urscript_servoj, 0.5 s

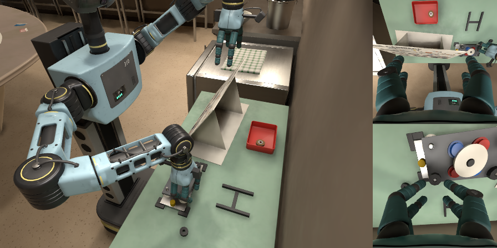R joints 92 60 -95 112 84 -83 -32, 466 -239 80, 9 -1 -100, 10 100 0, 32, tips 19 -24 131, 19 25 131, -19 24 131, -19 -24 131. L joints 127 14 -91 56 -63 115 -42, 491 88 401, 0 0 -100, 0 -100 0, 112, tips 19 66 131, 19 -66 131, -19 -66 131, -19 66 131. Torso joints 652. Base. Camera 640 -609 729, -30 68 -67, 93 37 -5
servoj([1.5971, 1.0400, -1.6604, 1.9505, 1.4728, -1.4543, -0.5558]) # right
rq_move(181) # right
set_thumb([0.019, -0.024, 0.131]) # right
set_index([0.019, 0.025, 0.131]) # right
set_middle([-0.019, 0.024, 0.131]) # right
set_ring([-0.019, -0.024, 0.131]) # right
servoj([2.2114, 0.2367, -1.5961, 0.9778, -1.0959, 2.0085, -0.7301]) # left
rq_move(0) # left
set_thumb([0.019, 0.066, 0.131]) # left
set_index([0.019, -0.066, 0.131]) # left
set_middle([-0.019, -0.066, 0.131]) # left
set_ring([-0.019, 0.066, 0.131]) # left
set_torso([0.652])
set_base([0.000, 0.000, 0.0000])

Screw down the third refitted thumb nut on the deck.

servoj([1.5715, 1.0442, -1.6881, 1.9438, 1.4958, -1.3643, -1.2548]) # right
rq_move(182) # right
set_index([0.019, 0.024, 0.131]) # right
set_base([0.000, 0.000, -0.0001])
